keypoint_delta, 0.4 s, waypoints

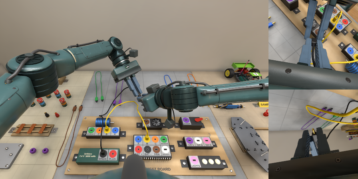R 32 383 361, -47 64 61, -79 1 -61, 16. L 13 374 383, 47 65 -59, -78 0 -62, 10. Base. Head 0 43. Camera 1294, 0 68 73, 100 0 0

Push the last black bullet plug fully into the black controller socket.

R511495495508504502496503494 L499494499501506508487505495
